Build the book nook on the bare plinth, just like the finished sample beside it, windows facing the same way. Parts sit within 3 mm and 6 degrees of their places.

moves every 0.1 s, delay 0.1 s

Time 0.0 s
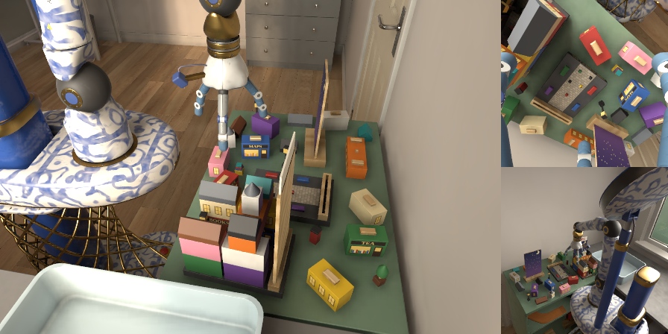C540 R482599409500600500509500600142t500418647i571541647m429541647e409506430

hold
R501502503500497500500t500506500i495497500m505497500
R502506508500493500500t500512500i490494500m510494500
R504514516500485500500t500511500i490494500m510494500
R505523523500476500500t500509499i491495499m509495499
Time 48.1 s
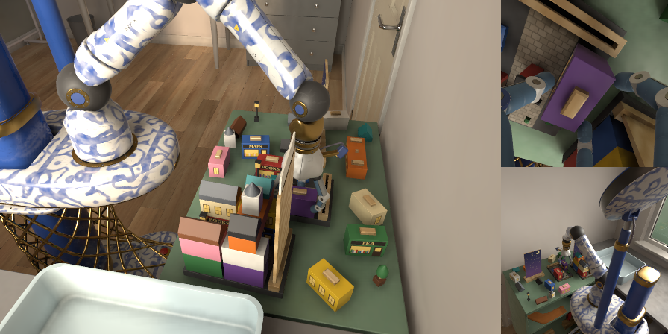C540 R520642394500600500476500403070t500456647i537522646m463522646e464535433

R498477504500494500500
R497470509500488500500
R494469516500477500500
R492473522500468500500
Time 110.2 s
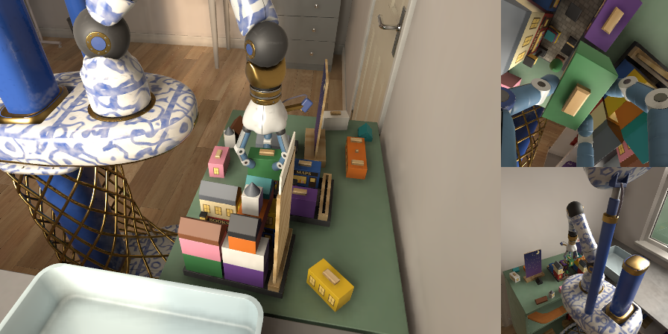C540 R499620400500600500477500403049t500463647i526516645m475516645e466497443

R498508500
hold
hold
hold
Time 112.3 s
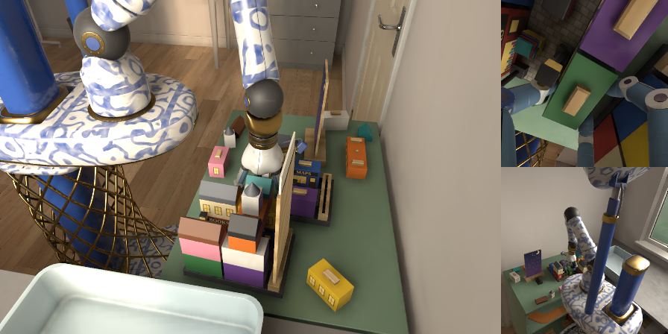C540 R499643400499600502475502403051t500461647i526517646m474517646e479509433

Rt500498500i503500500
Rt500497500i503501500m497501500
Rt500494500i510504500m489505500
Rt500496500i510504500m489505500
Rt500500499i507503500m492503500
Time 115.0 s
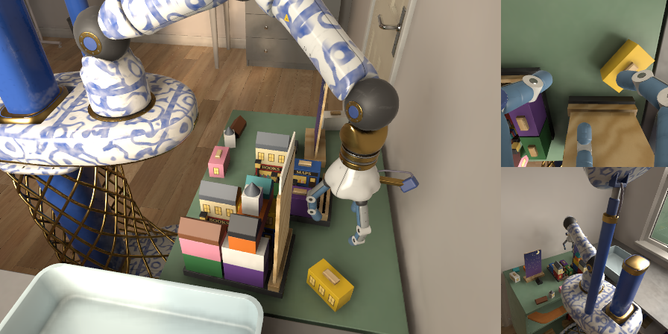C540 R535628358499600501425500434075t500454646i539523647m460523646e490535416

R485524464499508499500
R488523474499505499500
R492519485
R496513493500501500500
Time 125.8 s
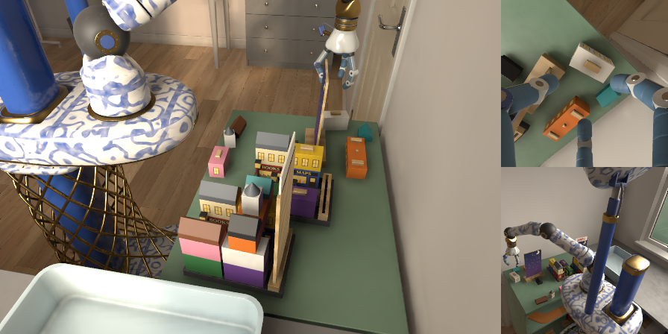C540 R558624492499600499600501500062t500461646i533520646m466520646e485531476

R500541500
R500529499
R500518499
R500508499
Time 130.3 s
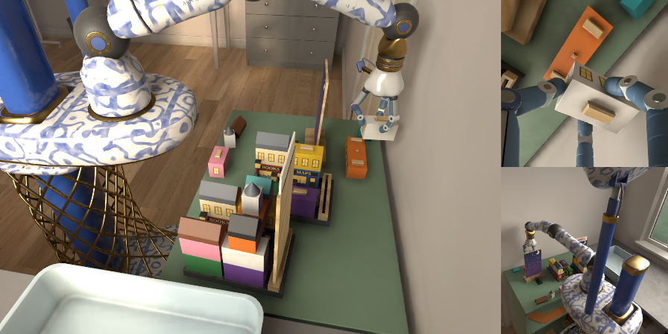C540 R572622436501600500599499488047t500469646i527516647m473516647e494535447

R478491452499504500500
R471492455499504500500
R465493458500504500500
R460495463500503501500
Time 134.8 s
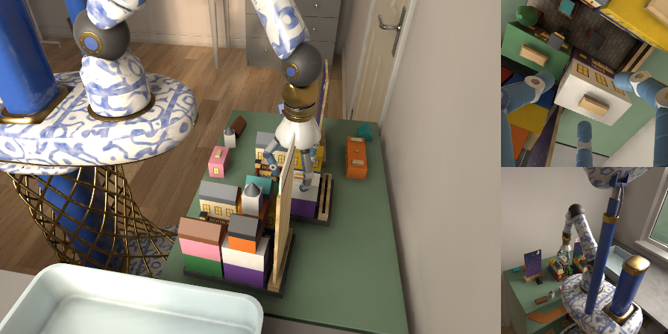C540 R521624399503600498597497475082t500451647i542524647m458524647e472503433

R542488514i502501500
R548495520500499501500
R548500524
R545504528501499500500
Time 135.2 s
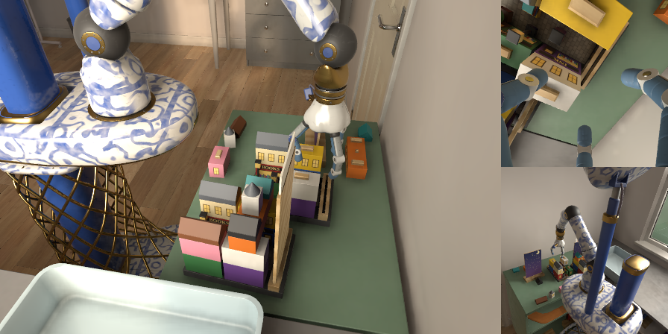C540 R540621406501600498597498476085t500449647i544525647m456525646e480510437

R542508531
R539511535501499500500
R536513539
R532516540
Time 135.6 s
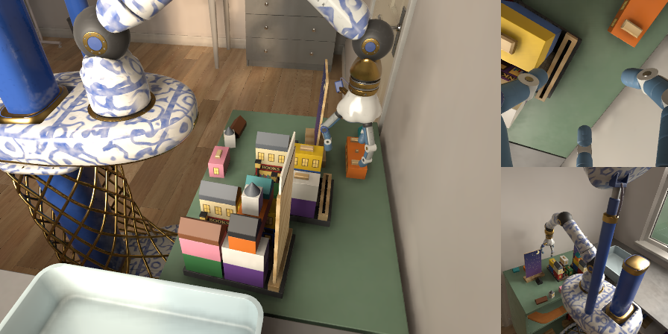C540 R557625421500600499597499477085t500449647i544525647m456525646e489523442

R528519542500499499500
R524522542e513533520
R520524542501499500500e510534519
R514526536
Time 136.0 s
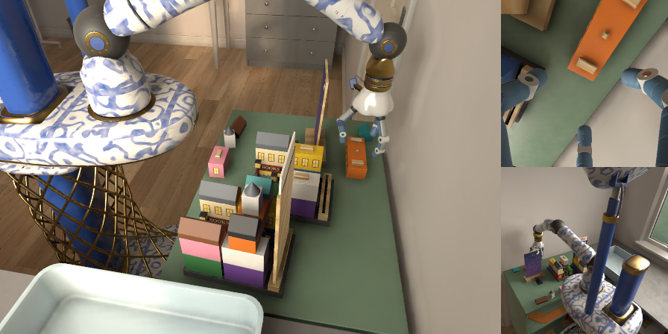C540 R568634439500600499598500479085t500449647i544525647m456525646e495538450

R508525527
R504520516
R502514507
R501507502
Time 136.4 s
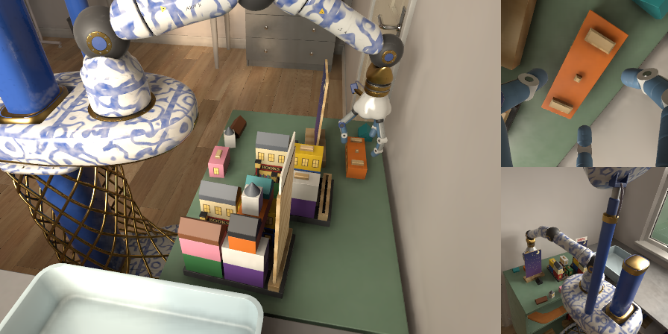C540 R571642446500600499598500479085t500449647i544525647m456525646e497546453

R500502500
hold
hold
hold
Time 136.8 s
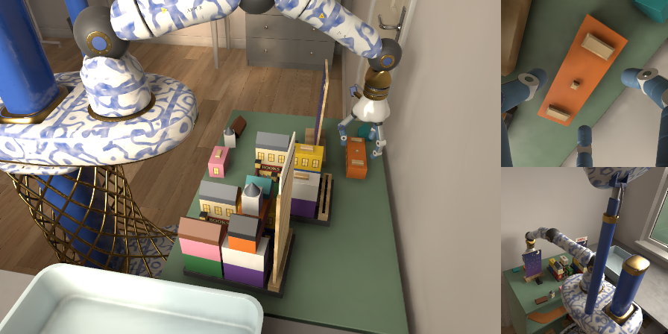C540 R571644447500600499598500479085t500449647i544525647m456525646e497546453

hold
R500506499
R500512499
R500517500
R500518500
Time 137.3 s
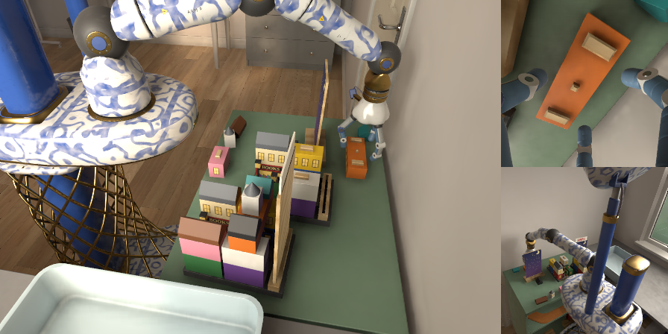C540 R571647446500600499598500479085t500449647i544525647m456525646e498550453

R500514500
R500508500501499500500
R500503500
R500501500500500500500
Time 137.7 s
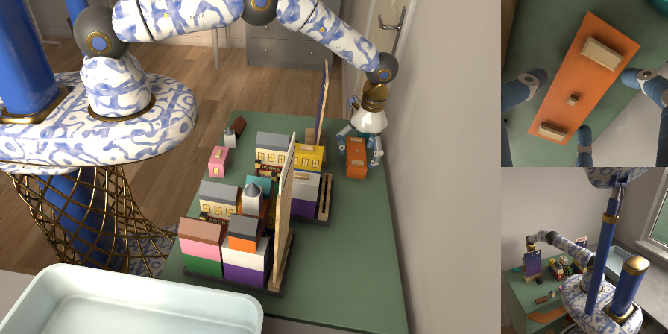C540 R571652447500600500598500480085t500449647i544525647m456525646e498553452

hold
hold
Rt500509500i492495500m510494500
Ri488493500m512493500
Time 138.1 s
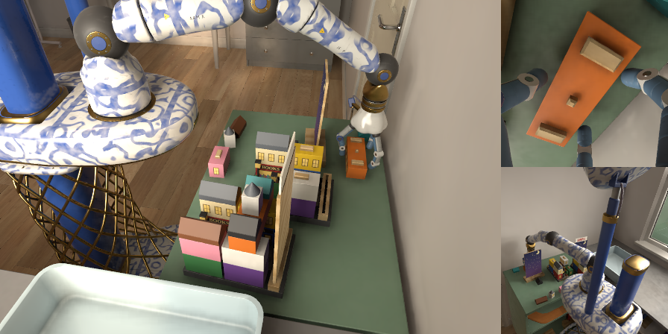C540 R571652447500600500598500479082t500451647i543525647m458524647e498553452

Ri488493500m511493500
Rt500505500i493496500
Rt500507500i495497500m505496500
Rt500509499i494496499m506495499
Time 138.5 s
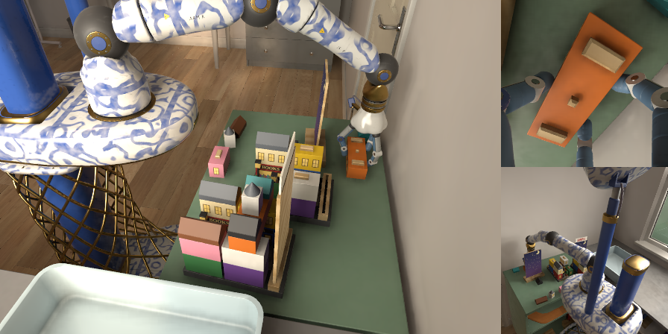C540 R571652447500600500598500479063t500457647i532520647m468519647e498553452

Rt500510498i493494498m507494499
Rt500511498i494492498m507492499
Rt500511497i495491498m507491498
Rt500512497i496490498m505490498
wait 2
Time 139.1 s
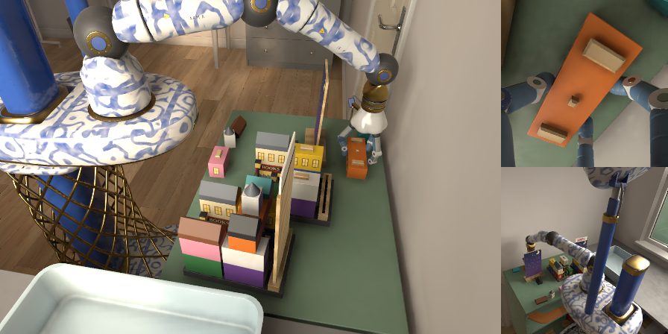C540 R571652447500600500598500479059t500457647i530518647m471518647e498553452

R500493500
R500485499
R498472496
R496461491
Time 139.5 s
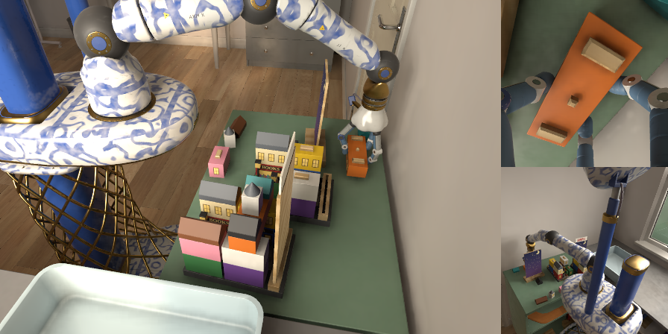C540 R571646446500600500598500479059t500457647i530518647m471518647e497548452

R491454484
R486454477500501501500
R480457471
R476461468500501500500
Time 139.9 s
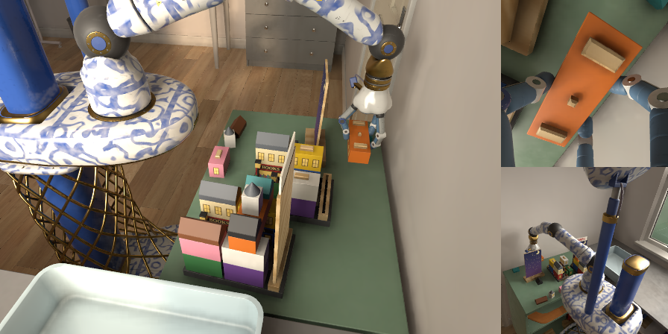C540 R566630439500600500598500478059t500457647i530518647m471518647e492530449

R471466466500501500500
R467470466
R464475466500501501500
R461480466e477469492
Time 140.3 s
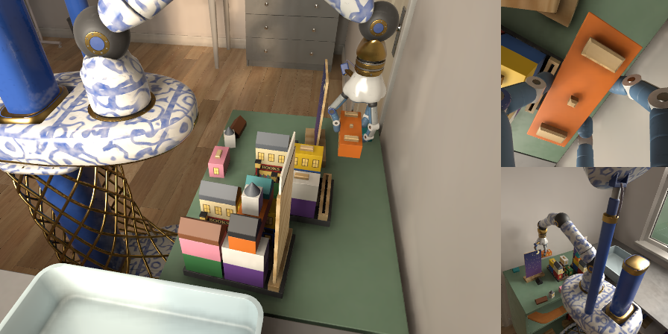C540 R551615423501600500597499477059t500457647i530518647m471518647e482513444

R457486468499502501500e476472493
R455491471
R459500477
R467508483500501501500
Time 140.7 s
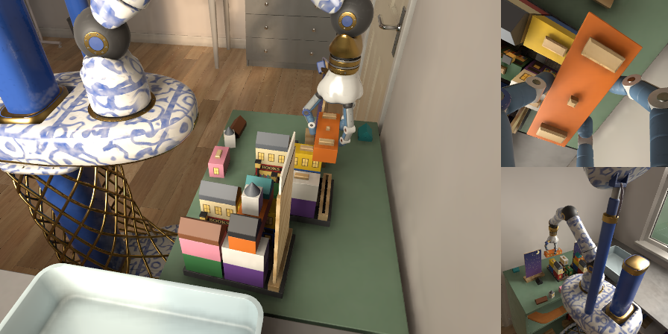C540 R535611412501600500597499476059t500457647i530518647m471518647e472502440

R480512491
R491511496
R497507499
hold
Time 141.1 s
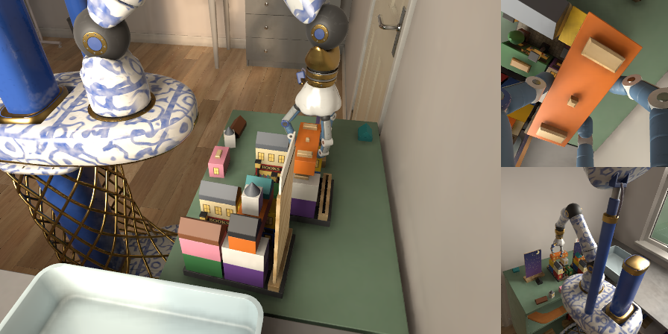C540 R527616409500600500597500475059t500457647i530518647m471518647e471501439

hold
hold
R500504500
R499508500
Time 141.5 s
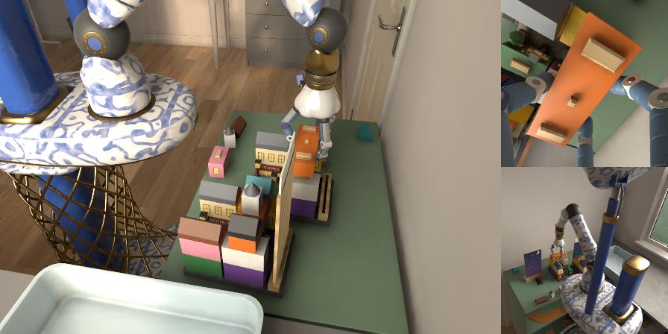C540 R527617409500600500597500475059t500457647i530518647m471518647e472502439

R499509500
R500508500
R500507500
R500505499
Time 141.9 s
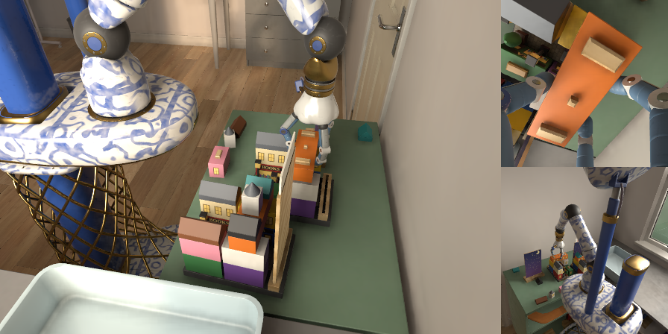C540 R527620409500600500597500475059t500457647i530518647m471518647e474503438

R500503499
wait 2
Rt500501500i501500500m498500500
Ri501500500m499500500
Rt500499500
Ri501500500m499500500
Rt500499500i502500500m498500500
Rt500498500i503501500m497501500
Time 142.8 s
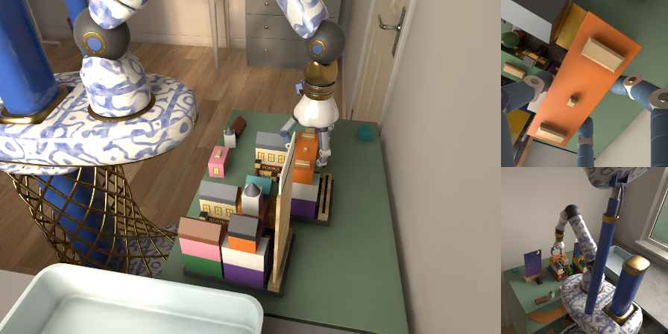C540 R527621409500600500597500475063t500454647i532519647m469519647e474504438

Rt500495500i507503500m493503500
Rt500490500i513507500m486507500
Rt500493500i511506500
Rt500498500
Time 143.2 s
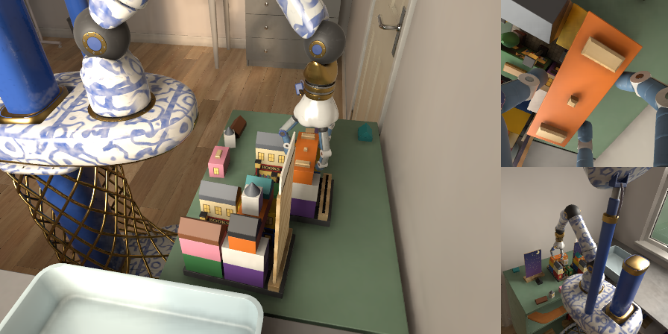C540 R527621409500600500597500475085t500446647i542525647m458525647e474504438

Rt500502500
Rm499500500
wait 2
R500493500t500505500i496497500m504498500
R502486501
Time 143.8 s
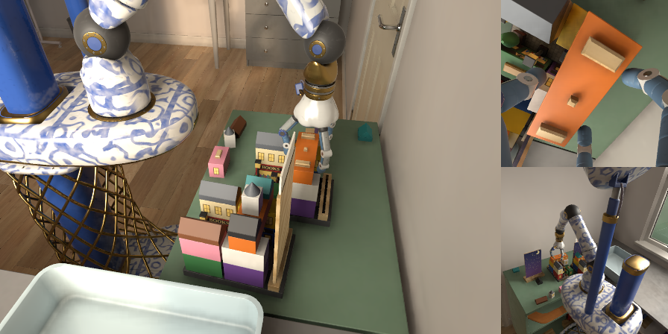C540 R527621409500600500597500475087t500448647i544526647m455526647e474503438

R509480505500500499500t500505500i496497500m504498500
R519478510t500505500i496498500m504497500
R532482518501500498500t500503499i496498499m504497499
R541489526501500497500t500509498i488493498m512493497
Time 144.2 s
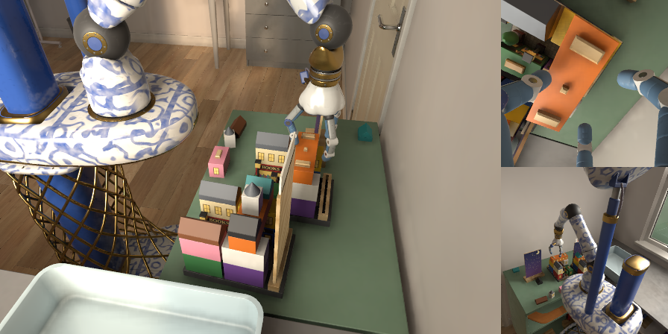C540 R533612412501600500597499475075t500455647i539523647m460523647e473503441

R545497533501499496500t500502500i498499500m503499500
R544502536501499496500t500499501i502501501m498501501
R540507538502499496500i505503501
R537511541502499496500t500498500
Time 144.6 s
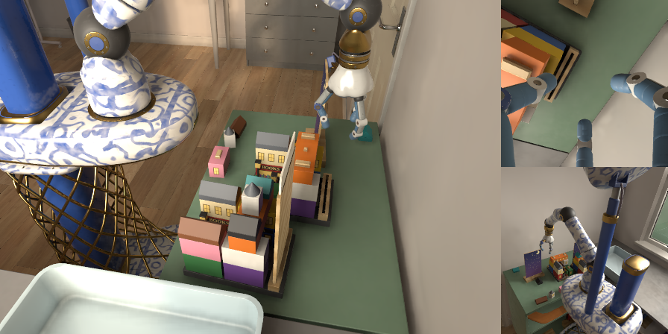C540 R552612425506600501597495476068t500457647i536521647m464521647e481511446

R534514544501499496500
R532516545501500495500
R529518546501500495500
R526521546502500495500
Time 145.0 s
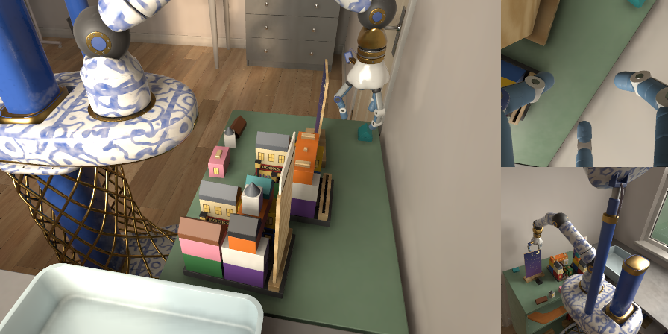C540 R568619446512599503597489476071t500456647i538522647m462522647e487522453

R522524547502499496500
R519526546501499496500e509530523
R515529546501500496500
R512532544501500496500
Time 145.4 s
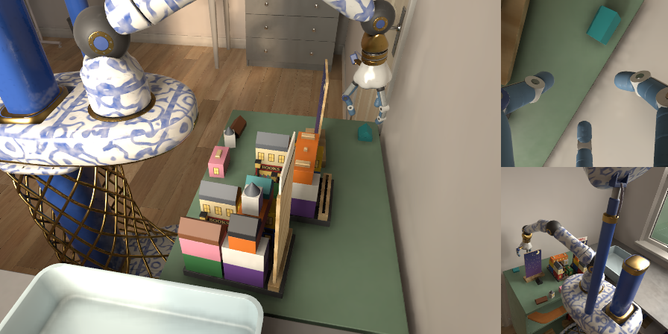C540 R576628464516599504596486477072t500456647i538522647m462522647e492535462

R508533536
R505532526501500498500
R502526515
R501517506
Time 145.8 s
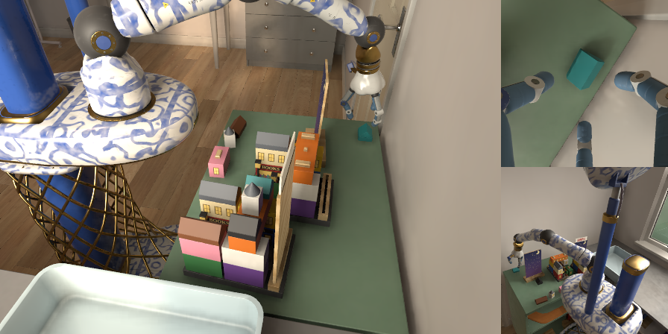C540 R580643478519598505596483477072t500456647i538522647m462522647e494548467

R500508501
hold
hold
hold
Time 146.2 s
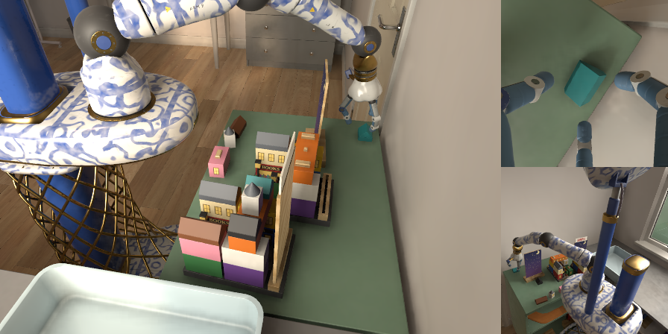C540 R580645478519598506596483477072t500456647i538522647m462522647e494549467

hold
Rt500511500m501500500
Rt500509501
Rt500509501
Rt500510500
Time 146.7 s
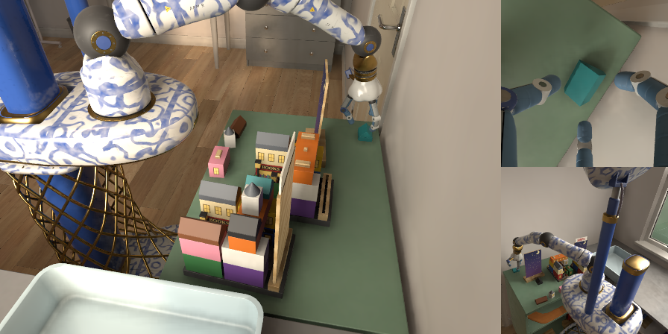C540 R580645478519598506596483477064t500466647i538522647m463522647e494549467

Rt500511499
Rt500509499
hold
hold
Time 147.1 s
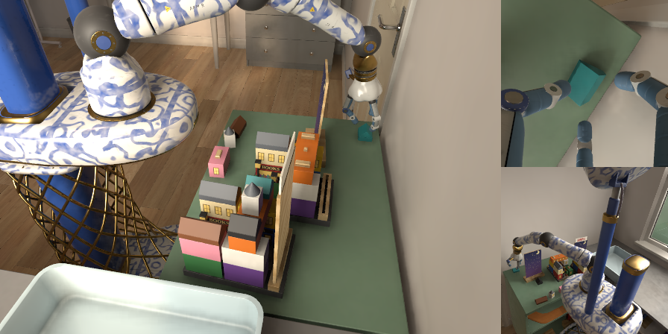C540 R580645478519598506596483477057t500477646i538522647m463522647e494549467

hold
R500507500
R500515501500499500500
R500522501
R500523500
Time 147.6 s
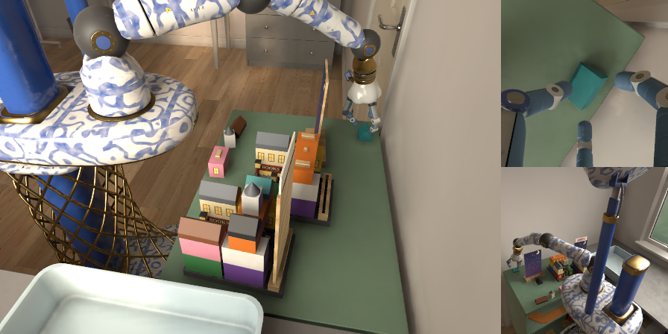C540 R580650479519598506596483478057t500477646i538522647m463522647e495553467

R500517499
R500509499
R500503500
hold
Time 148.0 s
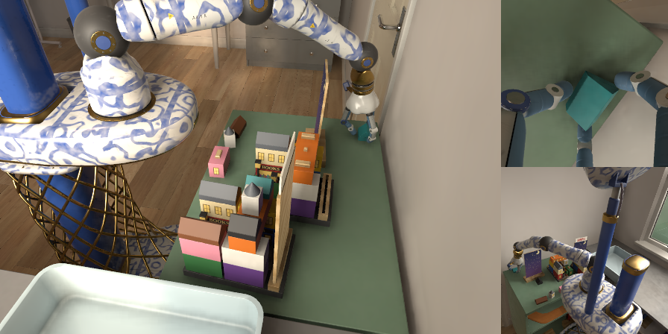C540 R580655478519598506596483478057t500477646i538522647m463522647e496557466

R500500500
hold
Rt500508500i493496500m508495499
hold
Rt500506500m506496500
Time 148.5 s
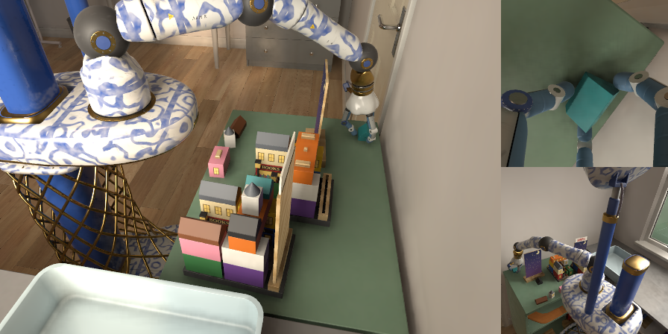C540 R580655478519598506596483478046t500483647i534519647m468519646e496557466

Rm503498500
Rt500502500i496498500m504498500
Ri494497500m506497500
Rt500503499i493496499m507496499
Ri492496498m508496499
Rt500504498m509496497
Ri492497498
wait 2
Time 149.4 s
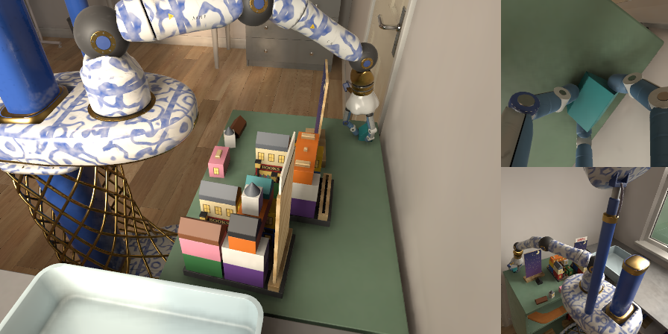C540 R580655478519598506596483478042t500485647i532518647m470517647e496557466

R500494500
R500486500
R501473496500502500500
R500463491500504500500
R500457483500507500500
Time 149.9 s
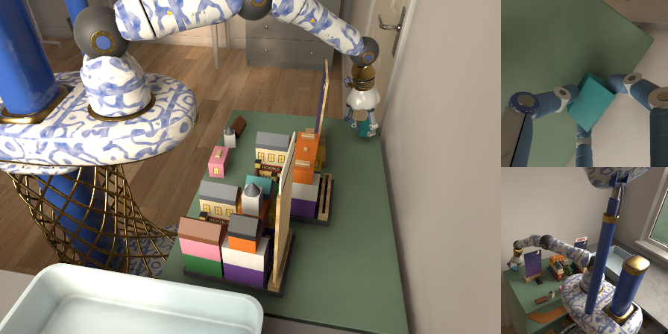C540 R580645477520598505595482475042t500485647i532518647m470517647e495549466

R499456475499511500500
R498457469499515501500
R495459465500518501500
R492463462500521500500
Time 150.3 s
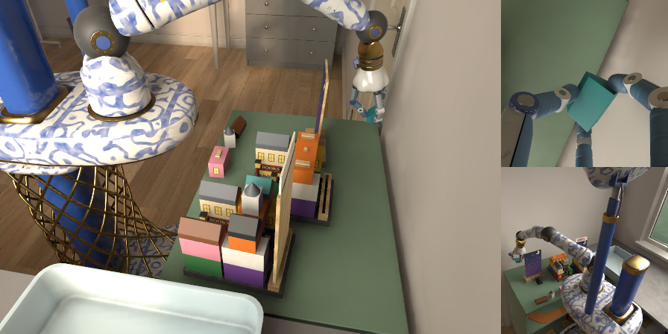C540 R579629466520598502590482459042t500485647i532518647m470517647e491534463

R489465461500523500500
R485467461500524501500e486474500
R481470462500526501500e485475502
R475473463499528500500
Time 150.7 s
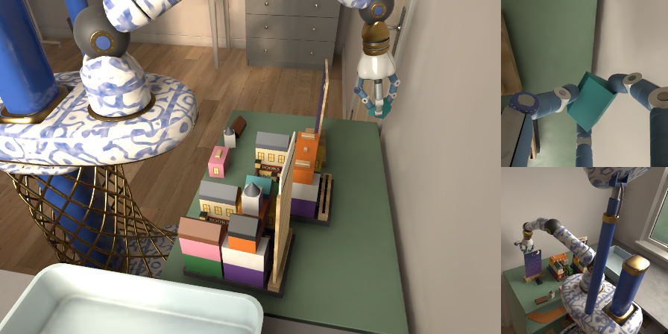C540 R572613448520598495567483428042t500485647i532518647m470517647e485522462

R471475463499529500500
R466478467499530501500
R461481470500531501500
R456486474499531501500
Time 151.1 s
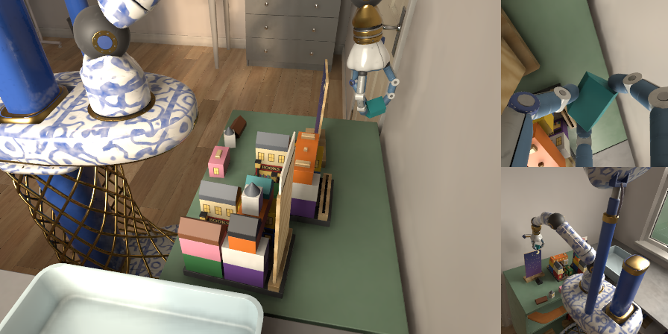C540 R560604435517598488535482408042t500485647i532518647m470517647e476510464

R453491478499530501500
R450498484499529501500
R450505489499527501500
R459514495499521501500
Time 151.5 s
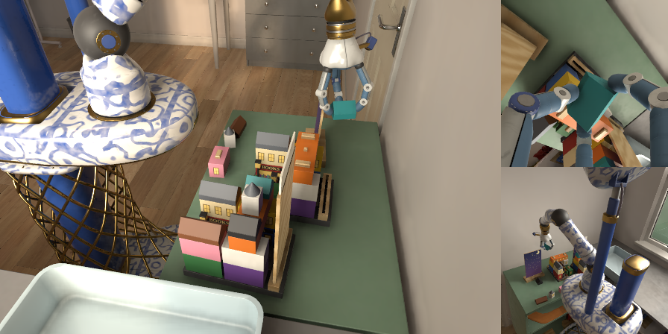C540 R539601426510598482493483402042t500485647i532518647m470517647e466502468

R470520498500514501500
R483519499500508501500
R492513500
R497507500
